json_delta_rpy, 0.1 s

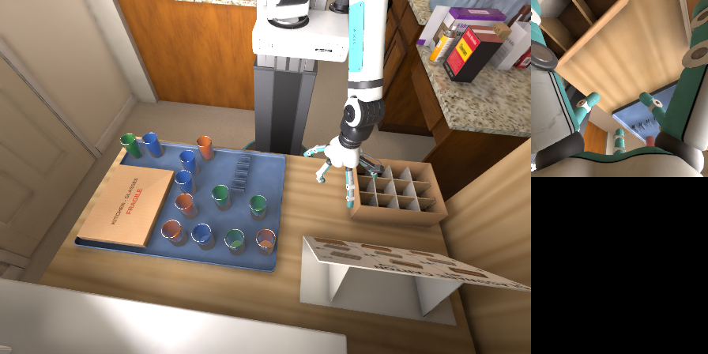R 526 210 934, 1 -2 -100, 3 -100 2, 158, tips 0 -120 127, 111 -36 129, 25 35 147, -63 87 137, -41 -13 147. Base. Camera 986 47 1552, -56 -6 -83, -14 99 2

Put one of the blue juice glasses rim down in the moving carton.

{"arm": {"position": {"x": 3.2, "y": -26.0, "z": 0.2}, "ring": {"ring_x": -1.3, "ring_y": 1.1, "ring_z": -1.5}}}
